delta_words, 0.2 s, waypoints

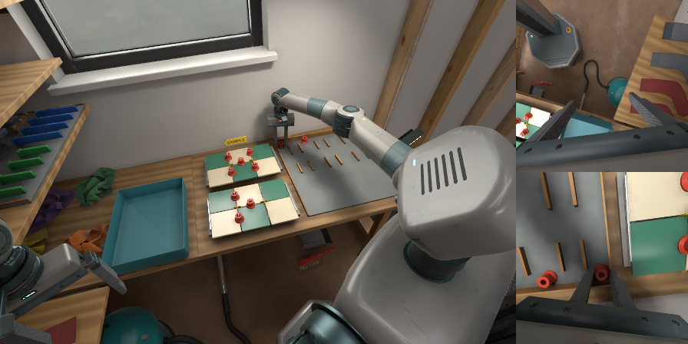R 71 783 996, 0 100 0, -100 0 3, 36. L -371 501 137, 0 100 0, -76 0 -65, 128. Base. Camera 817, -4 70 71, 100 6 0

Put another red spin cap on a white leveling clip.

R right 1 tipaway 0 close 32
